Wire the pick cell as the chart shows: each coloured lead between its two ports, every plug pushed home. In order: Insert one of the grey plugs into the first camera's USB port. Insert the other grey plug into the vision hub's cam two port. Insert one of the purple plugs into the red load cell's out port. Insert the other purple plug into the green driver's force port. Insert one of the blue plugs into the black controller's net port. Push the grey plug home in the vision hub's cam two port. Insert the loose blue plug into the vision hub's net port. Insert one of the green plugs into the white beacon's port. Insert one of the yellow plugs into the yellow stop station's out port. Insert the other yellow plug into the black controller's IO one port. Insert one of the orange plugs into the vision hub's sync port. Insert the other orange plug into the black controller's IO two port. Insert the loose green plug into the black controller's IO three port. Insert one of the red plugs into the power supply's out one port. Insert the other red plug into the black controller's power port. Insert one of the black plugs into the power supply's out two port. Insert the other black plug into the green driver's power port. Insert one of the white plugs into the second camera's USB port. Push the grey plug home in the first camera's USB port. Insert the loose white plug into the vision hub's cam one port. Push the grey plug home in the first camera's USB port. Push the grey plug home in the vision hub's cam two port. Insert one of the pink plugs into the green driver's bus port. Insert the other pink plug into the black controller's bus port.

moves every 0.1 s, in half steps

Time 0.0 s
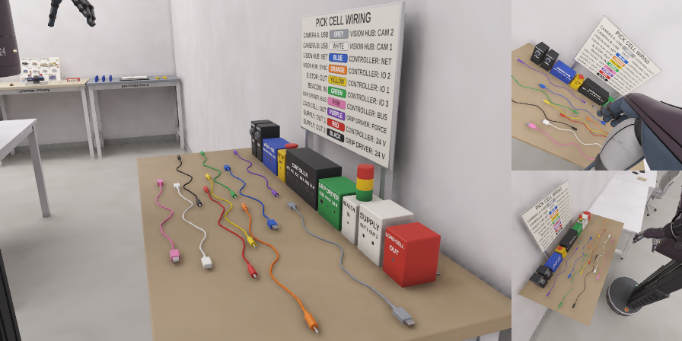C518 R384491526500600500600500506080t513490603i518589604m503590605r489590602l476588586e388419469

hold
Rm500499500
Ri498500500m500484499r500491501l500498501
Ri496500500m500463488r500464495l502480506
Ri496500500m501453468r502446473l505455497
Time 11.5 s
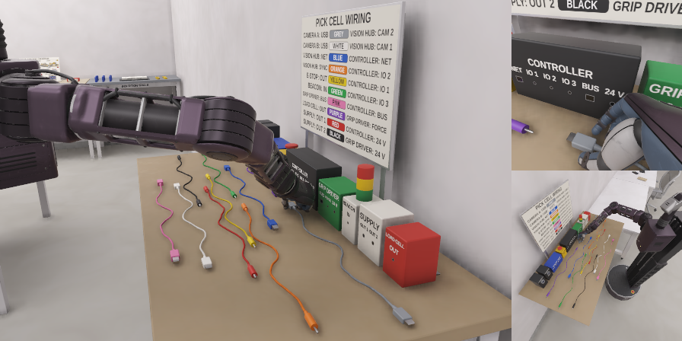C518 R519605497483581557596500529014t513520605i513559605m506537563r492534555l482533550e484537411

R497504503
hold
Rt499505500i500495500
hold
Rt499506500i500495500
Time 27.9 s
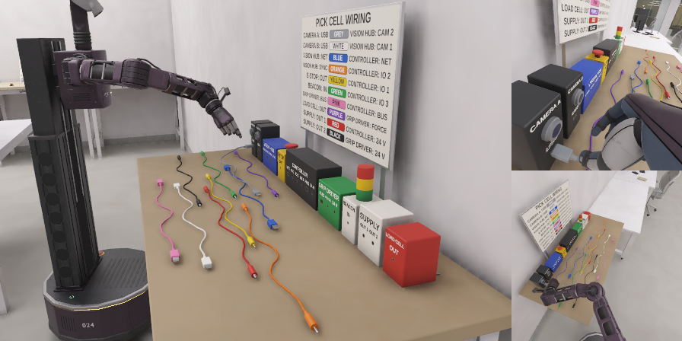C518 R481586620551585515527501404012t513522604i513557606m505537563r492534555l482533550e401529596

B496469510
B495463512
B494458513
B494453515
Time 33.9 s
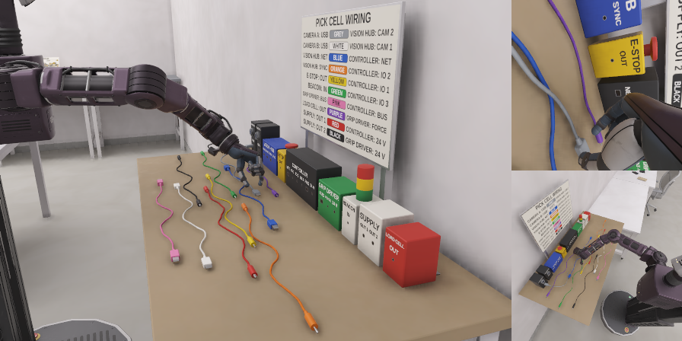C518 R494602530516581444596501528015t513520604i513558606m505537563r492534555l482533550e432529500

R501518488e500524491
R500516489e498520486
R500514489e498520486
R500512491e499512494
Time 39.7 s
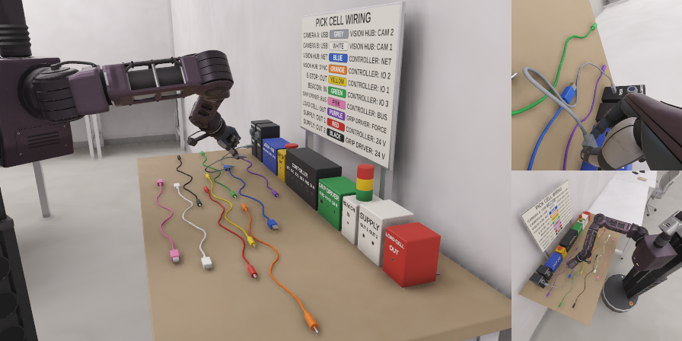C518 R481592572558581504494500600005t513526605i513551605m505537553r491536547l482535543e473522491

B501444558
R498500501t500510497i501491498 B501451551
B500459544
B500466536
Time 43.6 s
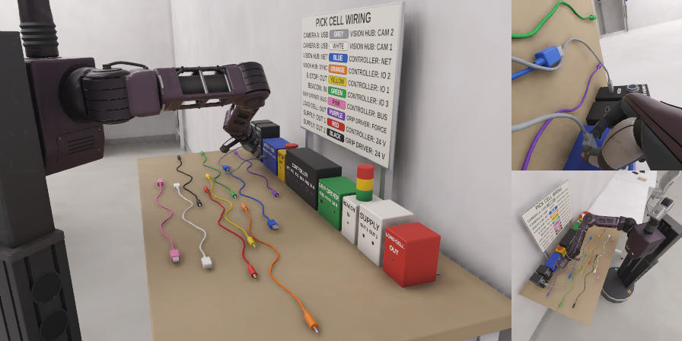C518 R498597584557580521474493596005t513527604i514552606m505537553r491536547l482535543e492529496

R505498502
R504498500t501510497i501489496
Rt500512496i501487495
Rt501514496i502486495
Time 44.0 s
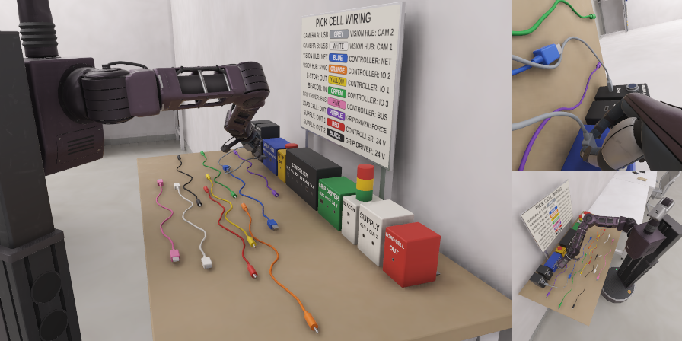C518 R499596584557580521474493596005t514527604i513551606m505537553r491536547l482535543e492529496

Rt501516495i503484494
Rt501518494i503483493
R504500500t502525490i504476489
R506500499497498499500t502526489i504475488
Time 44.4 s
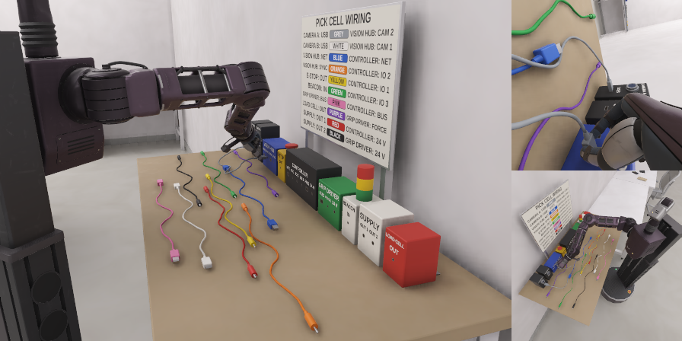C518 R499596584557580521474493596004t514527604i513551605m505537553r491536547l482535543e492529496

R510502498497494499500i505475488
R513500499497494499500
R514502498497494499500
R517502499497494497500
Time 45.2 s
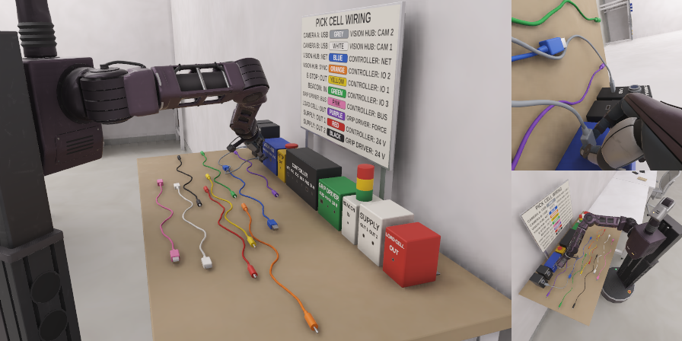C518 R502597584556580523467496594003t514528604i513551605m505537553r491536547l482535543e492527496

R515502500e503508497
R511500500
hold
Ri505473487
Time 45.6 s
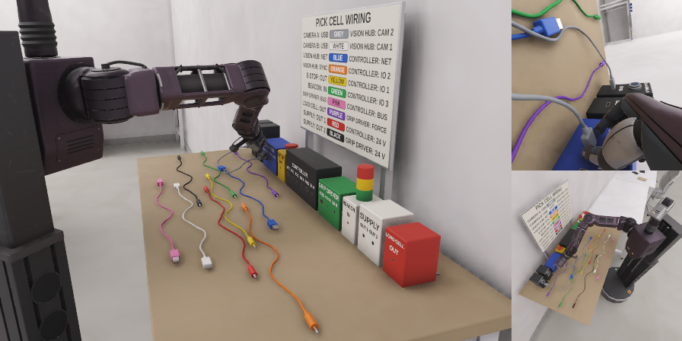C518 R503597584556580523467496594003t513528604i513551605m505537553r491536547l482535543e492528495

hold
hold
R499500498500504500500
R496500500502508499500t501519492i503479491
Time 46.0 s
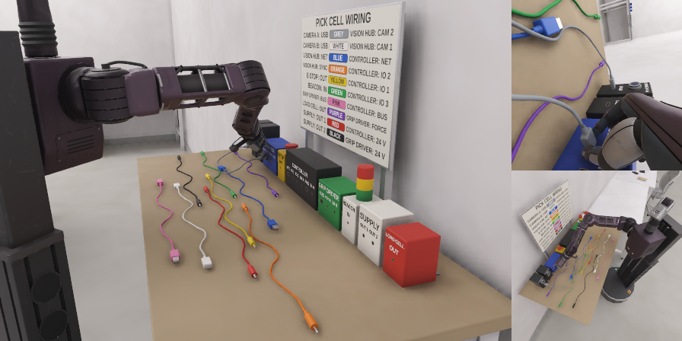C518 R503597584556580523468496595003t513528604i514551606m505537553r491536547l482535543e492528495

R496500500t500507498i500493498
Rt501499500i500501500
Rt501497500i501503500
Rt501495500i501504500
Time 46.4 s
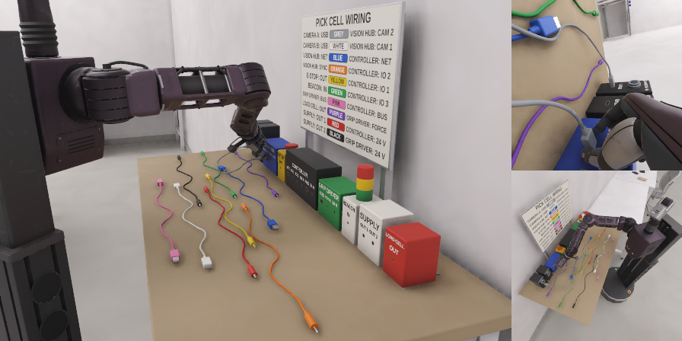C518 R503597584557579522471495595007t513526604i513554606m505537553r491536547l482535543e492529495

Ri500503500
Rt500498500
Rt500499500m500499504r500500501l500500501
R495496498m500499506r500498505l500498504
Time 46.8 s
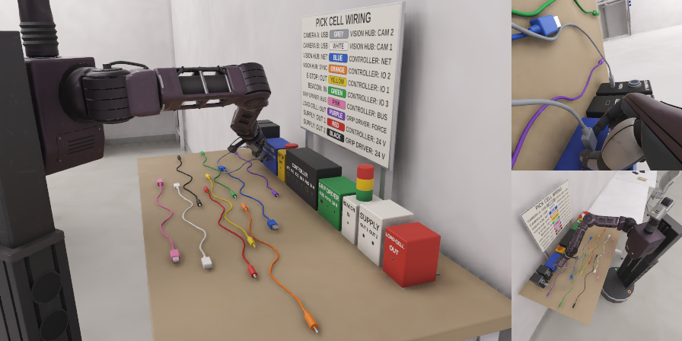C518 R503597584557579522471495595011t513523604i514556606m505537554r491536547l482535543e492529495

R485486496m500499506r500499504l500499503
R473474494i499500499m500500505r501498504l501499505
R457458493m500500502r501498503l501499503
R449452490i499500500m500500502l501499503
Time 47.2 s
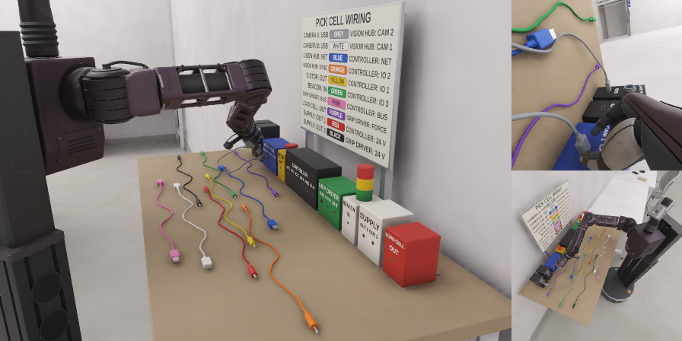C518 R499593583557579522471495595011t513522604i513557605m505536560r492533552l482533548e493527494

R454454490m500500502r500500502
R465466491l500500501
R480480496m500501501l500500501
Rr500500501
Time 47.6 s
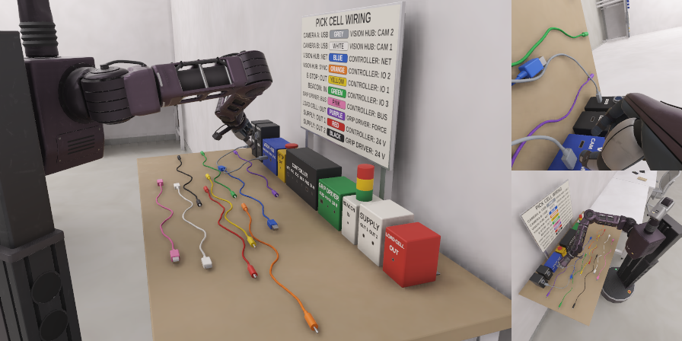C518 R492586582557579522471495595012t513522604i512557606m505536562r492533554l482533550e493522493

hold
R497498499r500501501
hold
Rt500499501i500501500
Rt499492502i499509501
Rt500481502i500521501
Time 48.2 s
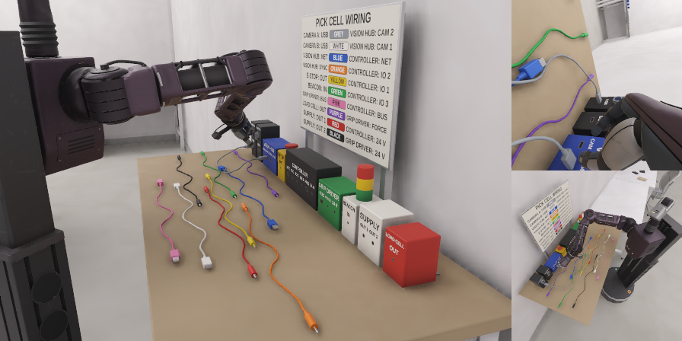C518 R492586582557579522471495595015t513520605i512559606m506537562r492534555l482533550e493522493

Rt500473499i500527498
Rt500475497i501523497
Rt500484497
hold
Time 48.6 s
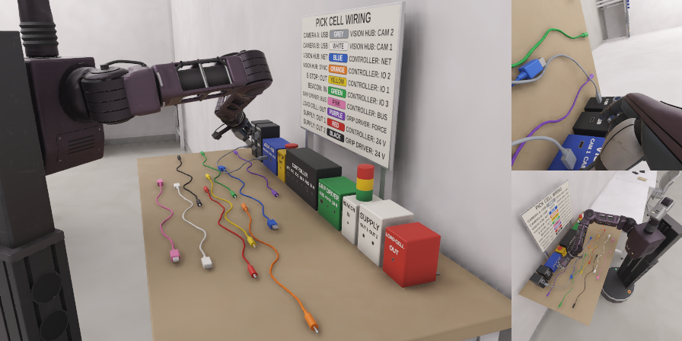C518 R492586582557579522471495595058t512492604i513588604m505537562r492534555l482533550e493522493

hold
hold
B500503500
B501511499
B503522499
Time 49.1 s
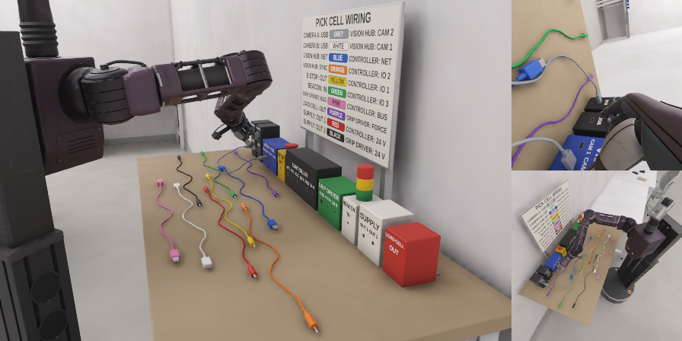C518 R491586582556580522471495595061t512489603i513589604m505537562r492534555l482533550e492522494

B504534499
B505545500
B506554499
B507560499
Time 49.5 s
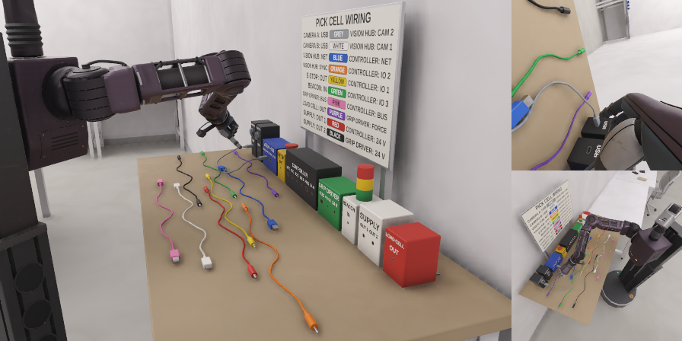C518 R477586593557579522471495595061t512489603i513589604m505537562r492534555l482533550e478522504

B507566498
B507568499
B507570499
B507568499
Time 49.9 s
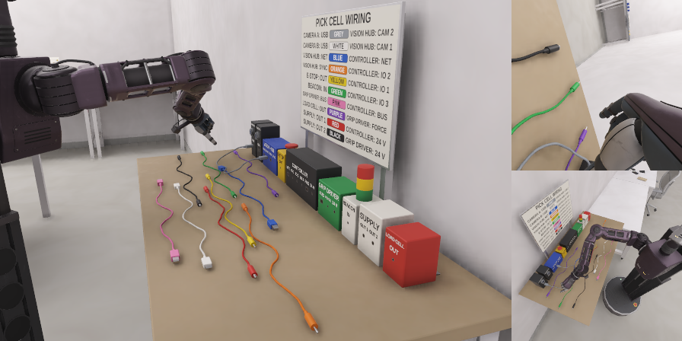C518 R455586609557579521471495596061t512489603i513589604m505537562r492534555l482533550e456522520

B507564498
B507559498
B506551499
B505541500
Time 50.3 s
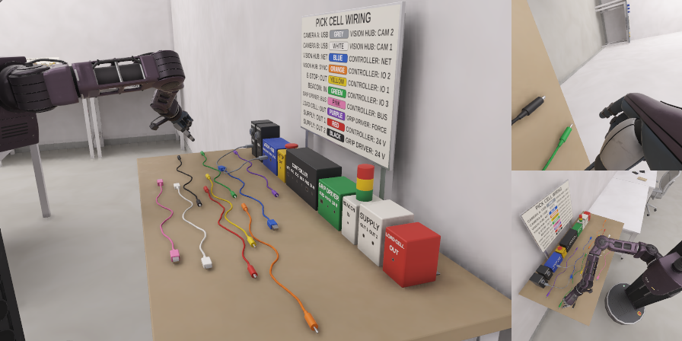C518 R435586623557579521472495596061t512489603i513589604m505537562r492534555l482533550e436522534

B503531500
B502519499
hold
hold
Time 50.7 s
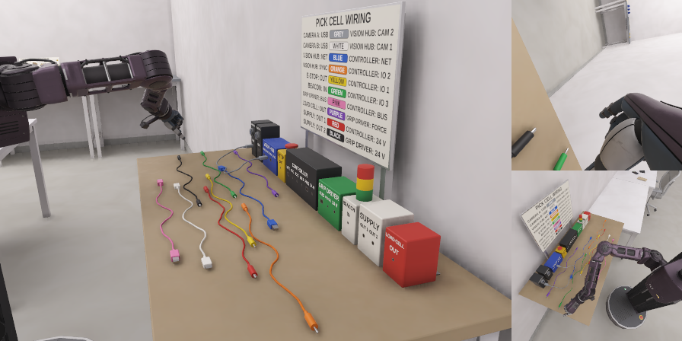C518 R428586628557579521472495596061t512489603i513589604m505537562r492534555l482533550e429522539

hold
hold
R494498501500500500500
hold
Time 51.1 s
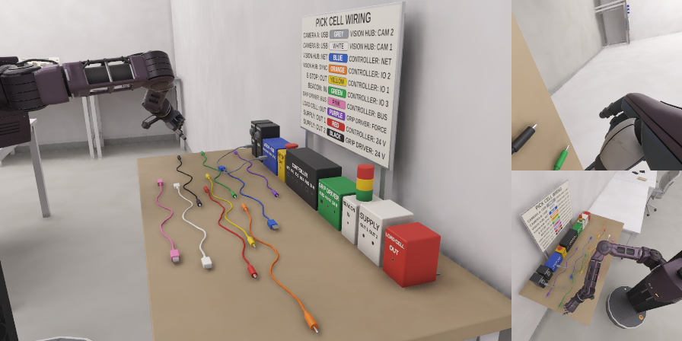C518 R429586628557580521472495596061t512489603i513589604m505537562r492534555l482533550e429522539

hold
hold
R522494486499508498500t500506502i500494502
R549488472499520498500t501510499i500488497
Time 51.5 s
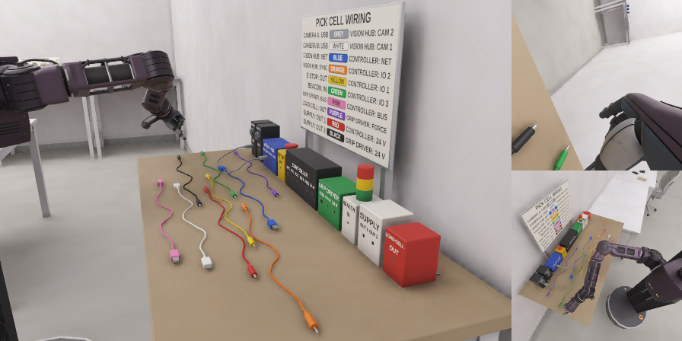C518 R430586627557580520473495596059t513490604i513588604m505537562r492534555l482533550e429522538

R580484453500534496500t500511496i500488496
R596482441500542496500t500512490i500488488e518492461
R606482433498546496500t499511487i500490488e517490460
R603482427498548496500t500511490i500490492e515488460
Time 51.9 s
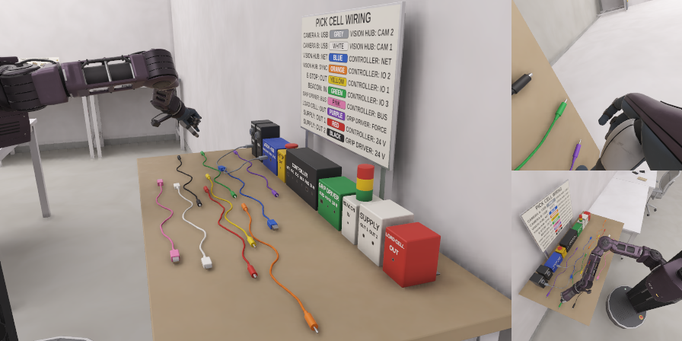C518 R447583616562578505498496600034t513506596i513570595m505537562r492534555l482533550e433521531

R599486423498550496500t501511495i501490497
R596490417498550495500t501510498i501489499
R592494412496550495500t501509500i500495500
R591498409496550495500t500503500i500496500e510504465
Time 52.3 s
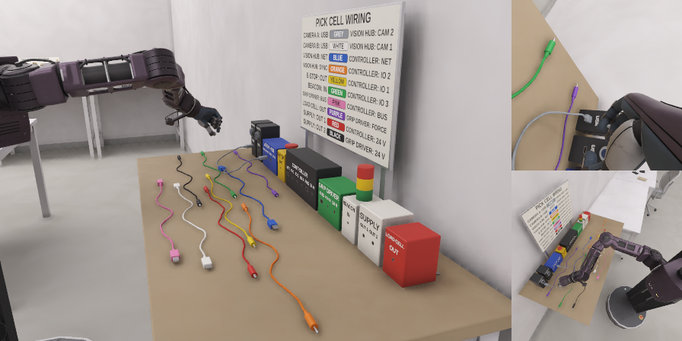C518 R466581600562577484530497595016t514519591i514558591m505537562r492534555l482533550e435521523

R584504405497550497500t500499500i500499500e509506467
R580510400497550497500t500500499i501493498m500500499r500500499l500500499e508508470
R575514398497548497500t500502500i500499500m499500500r499500500l500501500e508510468
R571518394497548497500t500502499i500498499l501500500e508514468
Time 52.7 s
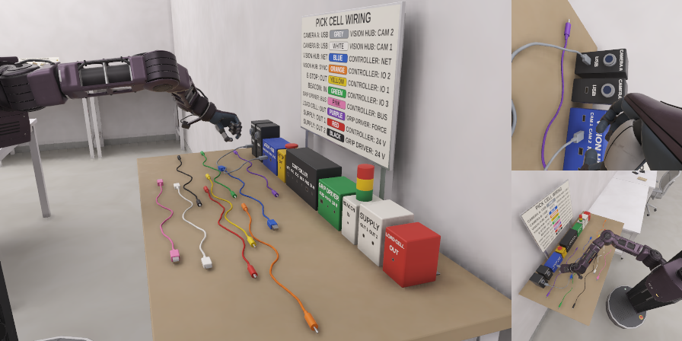C518 R482583581554576463559498581013t514520590i515554591m505537562r492534555l482533550e437522517

R565522392497548497500t501508498i501494498m500500499r500500499l500500499e507516471
R560528390497548497500t501501500i500501501m500500501r500500501l500499500e506518473
R555532388495546498500e505520476
R550534387496546500500t500498501m500500501r500500501l500500501e503520477
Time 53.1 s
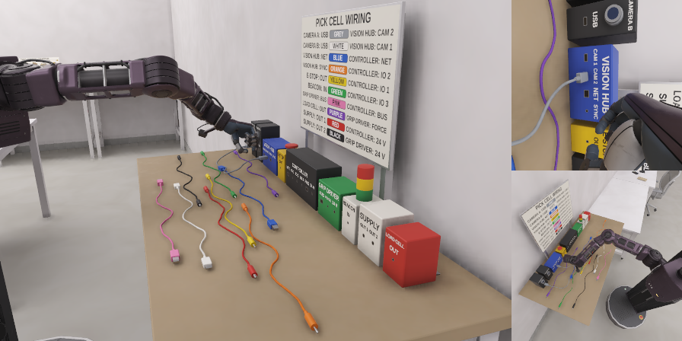C518 R494588559541574446581499559009t515523590i515554591m505537562r492534555l482532550e438525511

R544536384496546500500
R540536388496544500500
R529530404497538499500
R520522427497528499500
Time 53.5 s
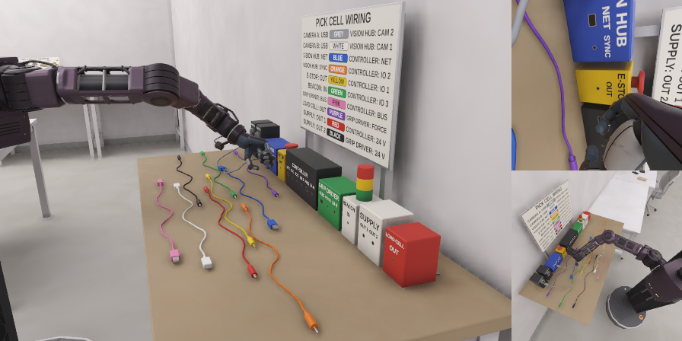C518 R502595538523573435594500533011t515523590i515556592m505537562r492534556l482533550e439530507

R509510461499516498500
R502504484
hold
hold
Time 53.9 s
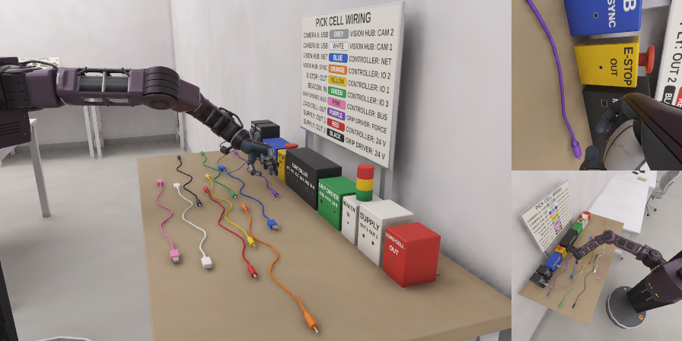C518 R503597533519572433596500527011t514523590i515556592m505537562r492534556l482533550e439531506

R498498501
R500504496
R505512487
R513526475498498501500
R518536466
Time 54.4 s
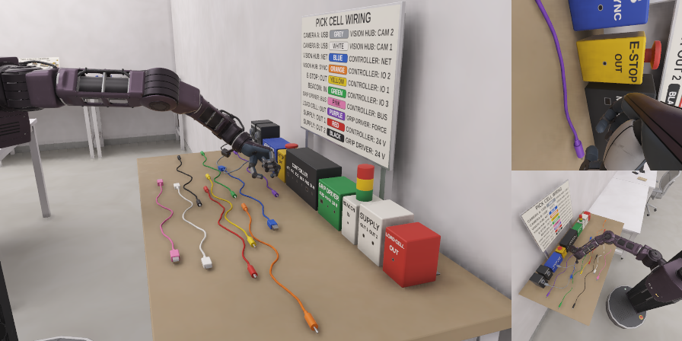C518 R504599530519572433596500527011t514523590i515556592m505537562r492534556l482533550e439532506

R519538463
R515530469
R510520478
R506514484e499520492
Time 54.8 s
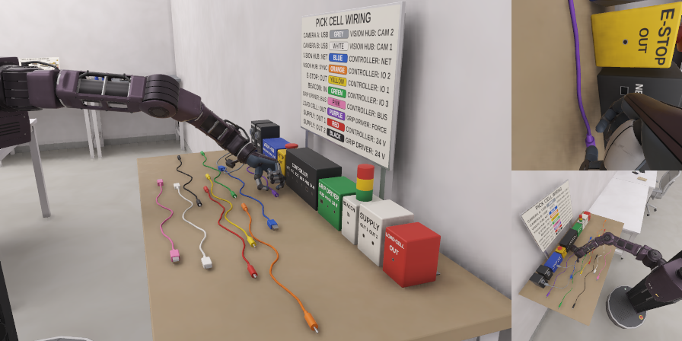C518 R508606524519572433596501527011t514523590i515556592m505537562r492534556l482533550e438536505

R502512486
R501512487
R500510491
hold
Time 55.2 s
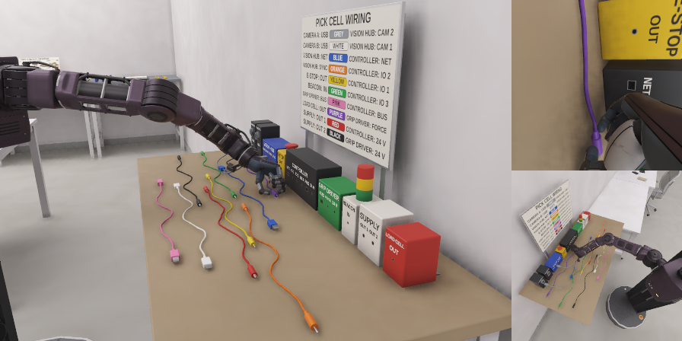C518 R509608522519572433596500528010t514523590i515556591m505537562r492534556l482533550e438538504

hold
Ri500501501
R498504496t501504501i501496501
hold
hold
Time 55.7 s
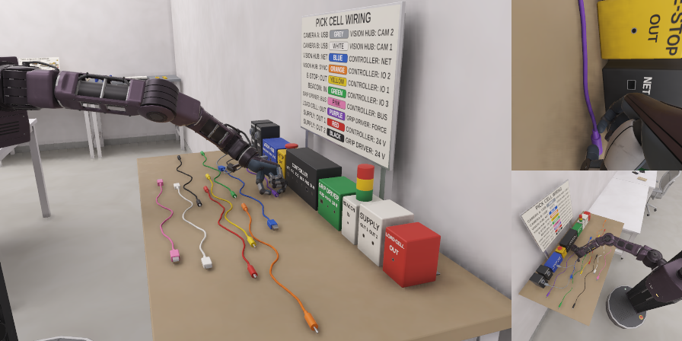C518 R509608522519572433596500528007t514525590i515554591m505537562r492534556l482533550e438538504

Rt500503500i500495500
Ri500495500
Rt500497500
Rt501496500i501495500
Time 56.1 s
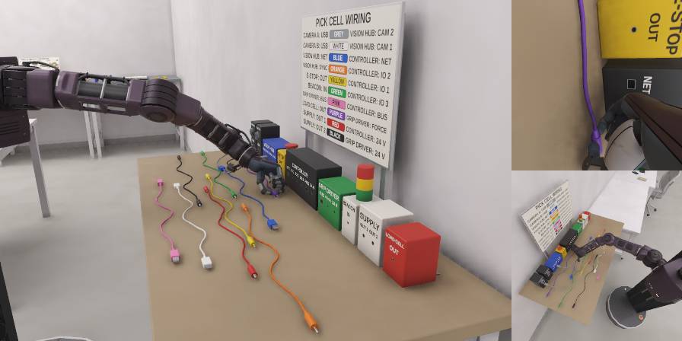C518 R509608522519572433596500528004t514527590i515551591m505536562r492534556l482533550e438538504

hold
hold
Ri500496501
Ri500496501
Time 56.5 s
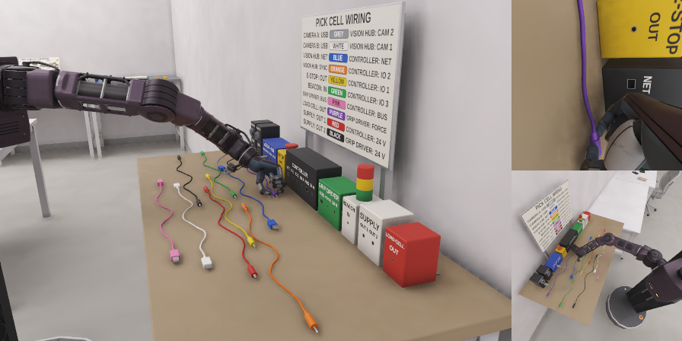C518 R509608522519572433596500528005t514524590i516548591m505536562r492534556l482533550e438538504

Ri500496501
Ri500495500
Rt500501500i500499500
Rt500504499i500497498m500500499r500500499l501500499
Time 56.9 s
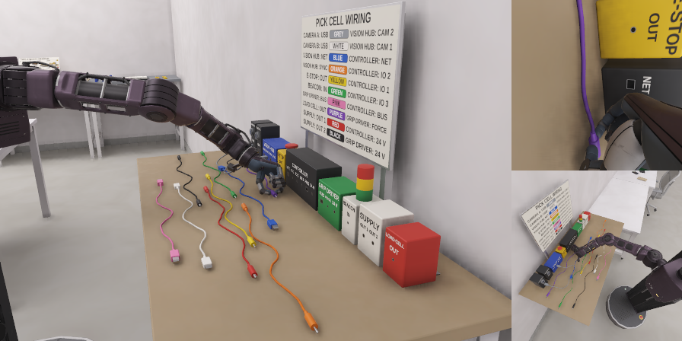C518 R509607522519572433596500528005t514524590i516546592m505536562r492534556l482533550e438538504

Rt500507497i501495496m500500497r500500497l501500498
Rt501507497i502493496
Rt501507497i501493497m500500497l501500498
Rt501506498m500500497r500500498l501500498
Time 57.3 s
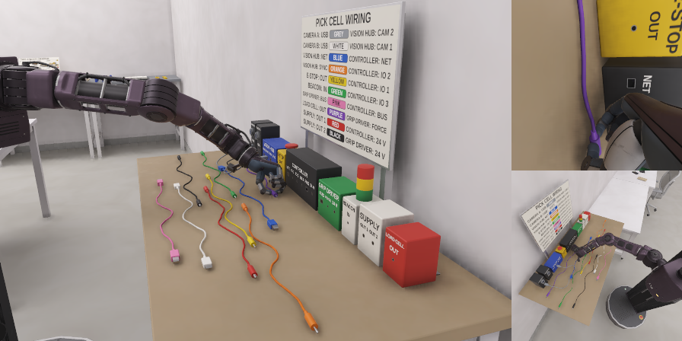C518 R509608522519572433596500528003t515526590i516547591m505537559r492534553l483533548e438538504

Rr500500498
Rm500500497r500500498l500500498
R497500499t501507497i502491496r500500498l500500498
R495476498t501509496i502490495m500500498r500500498
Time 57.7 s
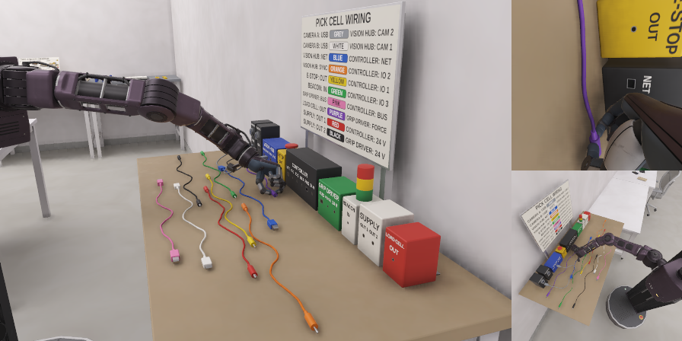C518 R509607522519572433596500528002t514526590i517546591m505537555r492534551l483533545e438538504

R489448496500496500500m500500498r500500498l500500498
R475424483499482498500i500490495r500500498
R459422468499466498500t502508496i501491495m500501498r500501498l500501499
R446438452500450500500t502509496i501490494
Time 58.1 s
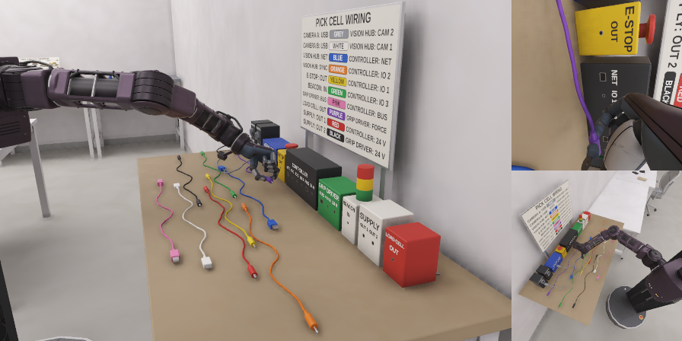C518 R504595518529572437591500541003t514526590i516546592m505537553r492534548l482533544e438531489

R440456446501440502500t502511495i501489493
R437470443500436500500r499501499l500501499
R437476443500434500500
R437482443498434501500
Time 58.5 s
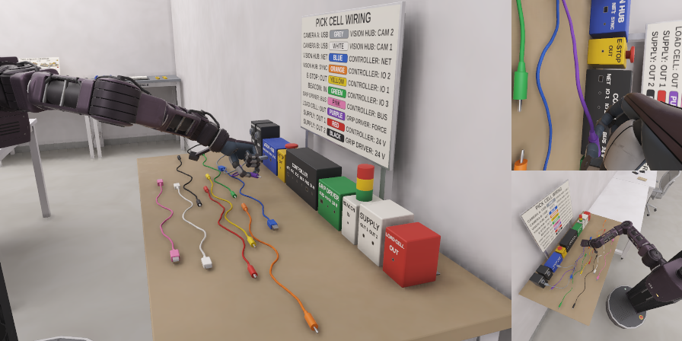C518 R494589508552572454566500575003t515526591i516546592m505538553r491535547l482534543e426532459

R438488440498432501500
R441494441500434500500
R441500441500434500500
R441504441500434500500
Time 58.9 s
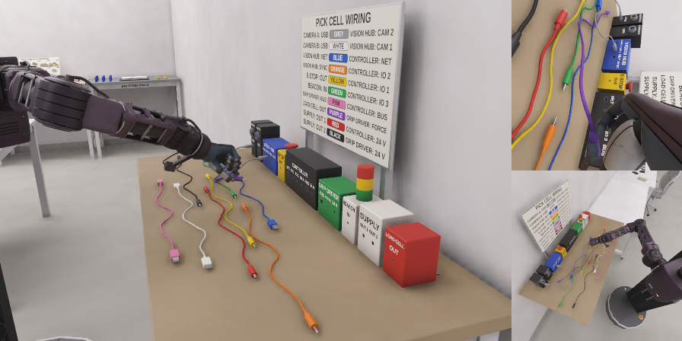C518 R483588498567571480528501596003t515526591i516546592m505538553r491535547l482534543e409530440

R443508442500434500500
R446512443501434502500
R449516444501436502500
R456516452501444502500
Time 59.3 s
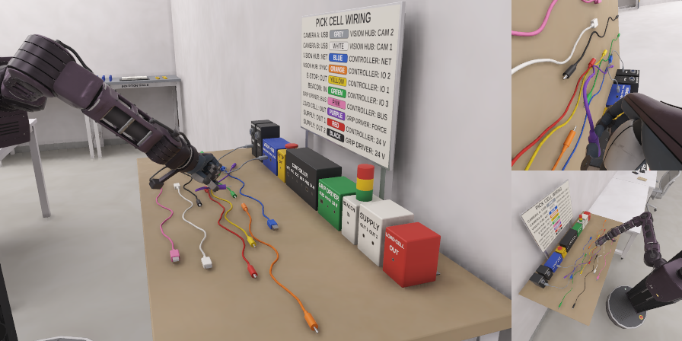C518 R473590488569571509487500599003t515526591i516546592m505538553r491535547l482534543e404513438

R466514463501458502500
R479510479499476503500
R490504493
R497500499498498501500t501508496i501492495r500501499l500501500
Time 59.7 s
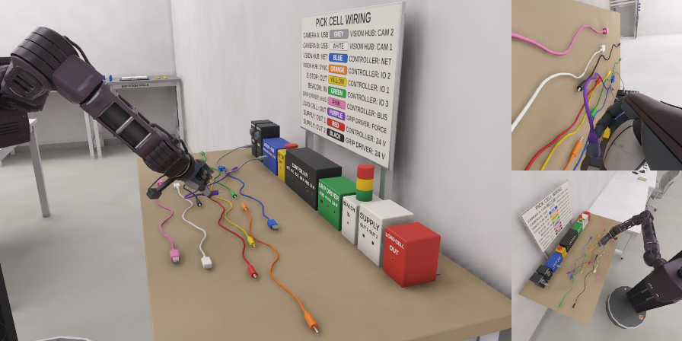C518 R469592484567572519473500596003t515526591i516546592m505538553r491535547l482534543e405510440

R499500503t500505497i500494497
hold
R499500503t500505498i501494497
hold
